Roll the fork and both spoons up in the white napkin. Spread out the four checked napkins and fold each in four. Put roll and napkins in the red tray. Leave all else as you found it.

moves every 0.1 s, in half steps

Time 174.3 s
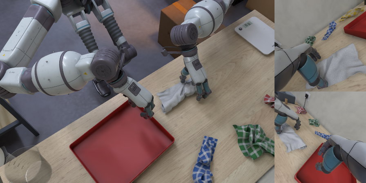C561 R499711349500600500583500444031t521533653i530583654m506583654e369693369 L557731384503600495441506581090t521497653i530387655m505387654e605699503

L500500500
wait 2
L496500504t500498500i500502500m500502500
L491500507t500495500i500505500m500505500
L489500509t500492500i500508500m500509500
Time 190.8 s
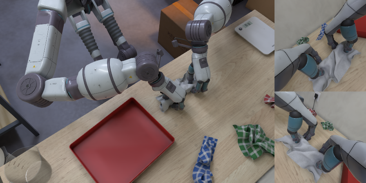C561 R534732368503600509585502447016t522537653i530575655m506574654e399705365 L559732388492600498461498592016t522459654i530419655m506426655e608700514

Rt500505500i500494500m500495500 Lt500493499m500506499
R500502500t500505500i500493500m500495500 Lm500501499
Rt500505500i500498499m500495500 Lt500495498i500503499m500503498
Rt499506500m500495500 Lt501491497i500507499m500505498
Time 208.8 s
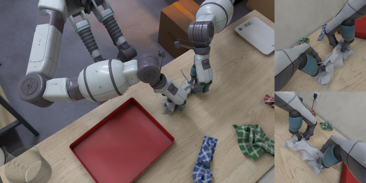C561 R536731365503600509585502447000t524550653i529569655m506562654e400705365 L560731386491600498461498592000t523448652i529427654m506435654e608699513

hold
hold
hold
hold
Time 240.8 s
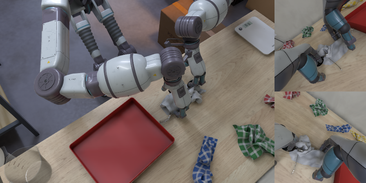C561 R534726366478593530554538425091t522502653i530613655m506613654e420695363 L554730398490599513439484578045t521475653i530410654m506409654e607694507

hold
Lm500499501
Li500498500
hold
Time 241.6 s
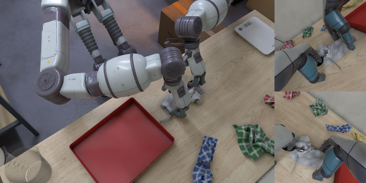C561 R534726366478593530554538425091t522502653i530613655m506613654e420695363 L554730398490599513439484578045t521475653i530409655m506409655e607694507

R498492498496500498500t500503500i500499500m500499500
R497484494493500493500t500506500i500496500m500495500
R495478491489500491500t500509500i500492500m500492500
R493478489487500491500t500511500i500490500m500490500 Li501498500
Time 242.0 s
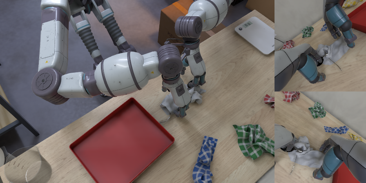C561 R533723365481595526555532423081t522508653i530609655m506609654e418694363 L554730398490599513439484578046t521475653i530409655m506409655e607694507

R491484487487500491500t500511500i500490500m500489500
R492492483487500491500t500511500i500490500m500489500 Lm500499500
R490498479487500491500t500510500i500489500m500489500 L500508500
R490500477489502491500t500501500i500498500m500499500
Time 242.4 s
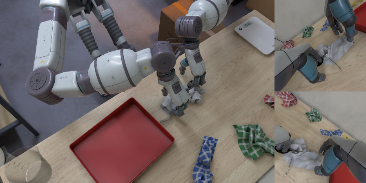C561 R532721361488598516557520420053t522521653i530595655m506595654e412694362 L554730398490599512439484578046t521475653i530409654m506409654e607694507

R490502473489502491500t500511499i500492499m500496499 L500506500
R489504471487504493500t500499500i500497500m500498500
R489504469489504493500t500502500i500497500m500496500
R491504471489504491500t500505500i500496500
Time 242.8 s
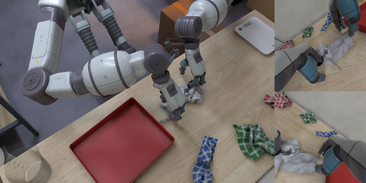C561 R530722355494600508556510418046t522525653i530590655m506592654e407695363 L554730398490599512439484578046t521475653i530409654m506409654e607694507

R491502471491504493500t501518497i500489498m500495499e472496499 Li500499501
R490502473491502493500t499500500i500501500m500499500e476494500
R494502477492502495500t499494501e482500500
R494506483494502497500m500502501
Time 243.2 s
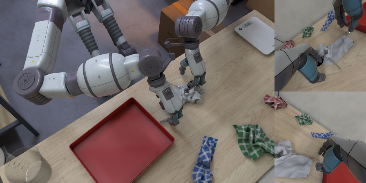C561 R528722349499600501555502416039t521530653i530588654m506589654e402695363 L554730398490599512439484578046t521475653i530409655m506409654e607694507

R497504490 Li500499500m500499500
hold
hold
hold
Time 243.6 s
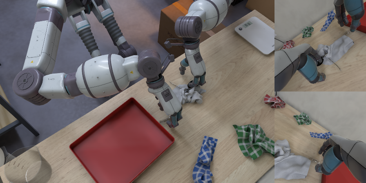C561 R527722348499600500554500416044t521526653i530590654m506590655e401695363 L554730398490599512439484578046t521475653i530409655m506408654e607694507

hold
hold
R502506500500496498500t500502500i500499500m500498500
R504514502500494498500t500506500i500496500m500495500 Lm500500501
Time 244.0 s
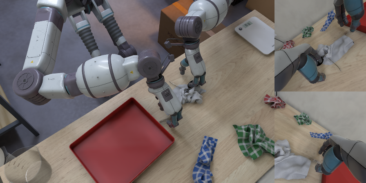C561 R528722348500600500555500417043t521527653i530590654m506590655e401695363 L554730398490599512439484578046t521475653i530409655m506408654e607694507

R504520502500492500500i500495500m500495500
R506524503500490500500i500495500m500495500 Lm500501501
R504524502500490500500i500499500m500499500 Lm500501500
R502522502t501508498i500495499m500497499
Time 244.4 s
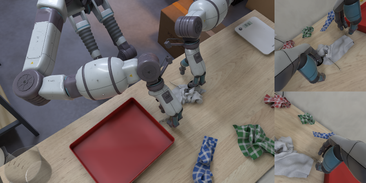C561 R528727349500600500561500420032t521532653i530585654m506584655e400698363 L554730398490599512439484578046t521475653i530409655m506408655e607694507

R502518500t501500500i501500500m500499500
R500516500t501504499i500497499m500498499
R500516500t500497501i500501501m500500501
R500514500
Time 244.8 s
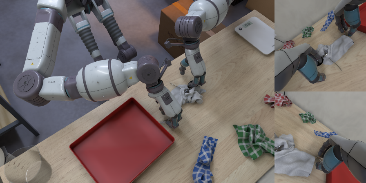C561 R528730349500600500561500421027t522535653i530583654m506583654e399699364 L554730398490599512440484578046t521475653i530409655m506409655e607694507

R500512498
R500508498
hold
R500502500 Li500500499
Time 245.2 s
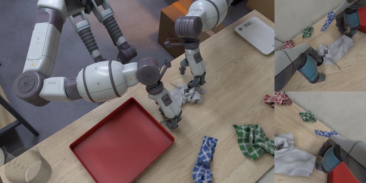C561 R528732349500600500561500421030t522533653i530584655m506583655e399700364 L554730398490599512440484578046t521475653i530409655m506409655e607694507

hold
Lm499501500
Lm499500499
Rt500501500i500497500m500497500 Li500499501
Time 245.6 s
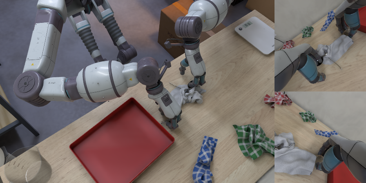C561 R528732349500600500561500421030t522533653i530584655m506583655e399700364 L554730398490599513440484578045t521475653i530409654m505410654e607694507

Rt500505500i500494500m500494500
Ri500493499m500494499
Rt500505500i500493499m500494499 L500506500m500499501
Rt500504500i500494500m500494500
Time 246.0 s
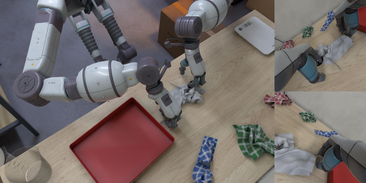C561 R528732349500600500561500421018t522538653i530577654m506576654e399700364 L554730398490599513440484578045t521475653i530409654m505410654e607694507

Rt500504500m500495500
Rt500504500i500495500m500495500 Lm501499501
Rt499504500i500494500m500494500
Rt499504500i500494500m500495500
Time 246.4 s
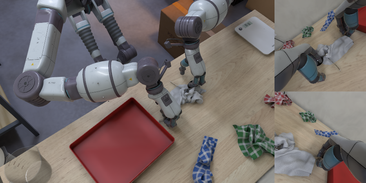C561 R528732349500600500561500421007t522543653i530570655m506570655e399700364 L554730398490599512439484578045t521475653i530409654m506409655e607694507

Rt500505500i500494500m500495500 Li500498501
Rt500505500 Lm500498500
Rt500501499i500498499m500499499
Rt501508497i500494497m500497498
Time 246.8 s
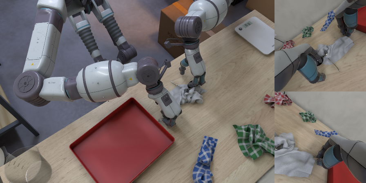C561 R528732349500600500561500421000t521546654i530566655m506566655e399700364 L554730398490599512439484578045t521475653i530409655m506409654e607694507

Rt502517494i499488495m500495497 L500508500
Rt503523491i499485493m500493496 Li501498500
Ri499485494 L500506500
Rm501493497
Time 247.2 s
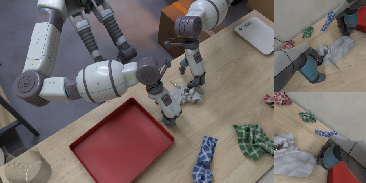C561 R528732349500600500561500421000t521548652i530565654m505565654e399700364 L554730398490599512439484578046t521475653i530409655m506409654e607694507

L504506504
L509508511i500498500
L511506515
L513506515
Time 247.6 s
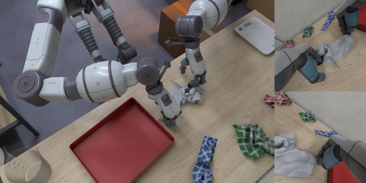C561 R528732349500600500561500421000t521548652i530565655m506565654e399700364 L555730400490599512440484578046t521475653i530408655m506408654e608695509

L513506515m499499501
L513506515m499500501
L513508515
L513508515
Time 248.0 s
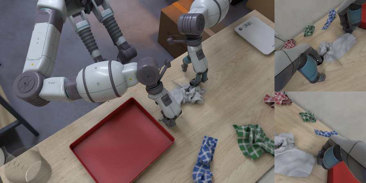C561 R528732349500600500561500421000t521548652i530565655m506565654e399700364 L557730403490599512440484578047t521475653i530408655m506408655e609695513

L513506515504498502500i499500500
L513506515m499501500
L513508515
L512508517
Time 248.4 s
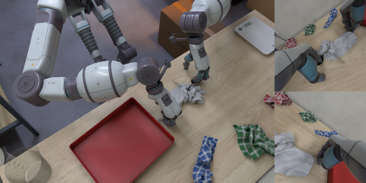C561 R528732349500600500561500421000t521548652i530565655m506565654e399700364 L559730405490599513440484578046t521475653i529409655m505408655e610695516

L512506517
L513506515
L513506515i501500500
L513506515
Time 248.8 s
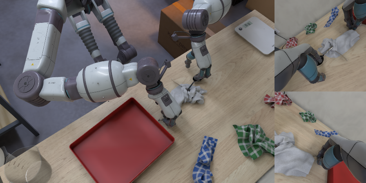C561 R528732349500600500561500421000t521548652i530565655m506565654e399700364 L561730408490599513440483578046t521475653i529409654m505409655e611695520

Lm500500499
hold
L502506502
Lm500499500
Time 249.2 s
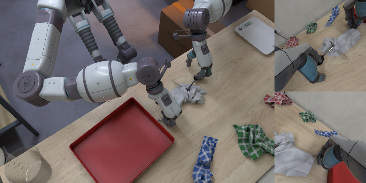C561 R528732349500600500561500421000t521548652i530565655m506565654e399700364 L562730409490599513439483578045t521475653i530409654m506410654e611695521

L500506502m500499501
hold
hold
hold
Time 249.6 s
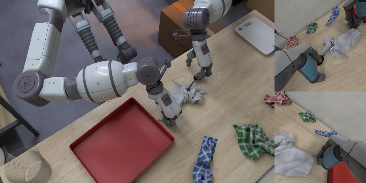C561 R528732349500600500561500421000t521548652i530565655m506565654e399700364 L562730410490599513439483578045t521475653i530409654m506409654e611695521

Rt502520492i499484493 Li499499501
Lm501499501
hold
Li500499500
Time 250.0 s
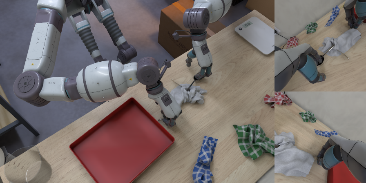C561 R528732349500600500561500421000t521548652i529565655m506565654e399700364 L562730410490599513439483578045t521475653i529409655m506409654e611695521

Lm500499501
hold
L504506504
L509506511m500498501
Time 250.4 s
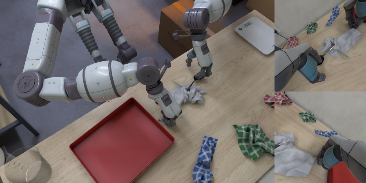C561 R528732349500600500561500421000t521548652i529565654m506565654e399700364 L563730410490599513439483578045t521475653i530409655m506409655e611695521

L516506520
R502500500 L520506524i500499499m499499500
L520506526
L518506524
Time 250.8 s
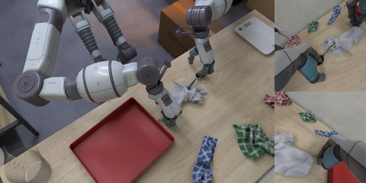C561 R529732349500600500561500421000t521548652i529565654m506565654e399700364 L566730414490599513439483578046t521475653i530409654m506408655e612695527

L520506524
L520506524
L520506526i500499501m499500500
L522506526
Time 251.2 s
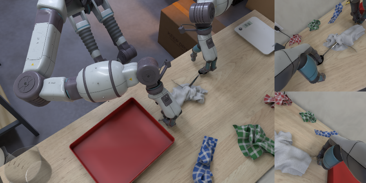C561 R528732349500600500561500421000t521548652i529565654m506565654e399700364 L569730418489599513440483578046t521475653i530408654m506408655e613695533

L520506524
L520506524i501500500
L520506524
L520506526i500501500m499500501
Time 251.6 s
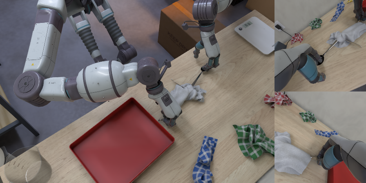C561 R529732349500600500561500421000t521548652i529565654m506565654e399700364 L573730423490599513440483578046t521475653i530408655m506409654e613695539

L518506524
hold
hold
hold
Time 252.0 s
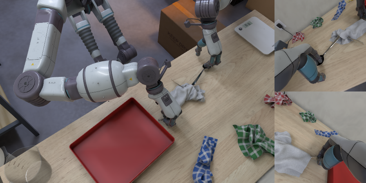C561 R528732349500600500561500421000t521548652i529565654m506564654e399700364 L575730426490599513440483578045t521475654i530409655m505409655e613694543

hold
L502506502i500499500
L513506511
L528506521m500498500
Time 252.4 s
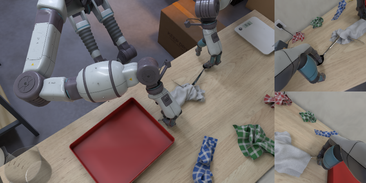C561 R528732349500600500561500421000t521548652i529565654m506564654e399700364 L576730426490599513440483578045t521475654i530409655m505410654e613694544

L539504530
L541504530
L539504530
L539504530i500499500
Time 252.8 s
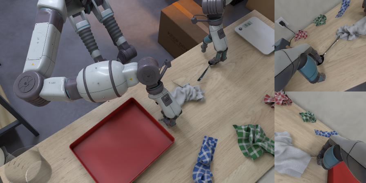C561 R529732349500600500561500421000t521548652i529565654m506564654e399700364 L584730432489599513439483578046t521475654i530409654m506409654e613693553

L540504528
L540504528
L539504530m500499501
L539504530
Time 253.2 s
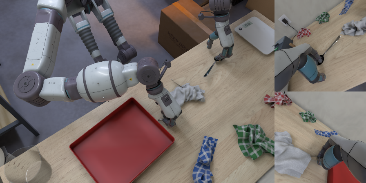C561 R528732349500600500561500421000t521548652i529565654m506564654e399700364 L592730437489599513440483578046t521475654i530409654m506408654e612692561

Rt501520492m500494497 L539504530
L539504530
L539504530
L539504530i500498501
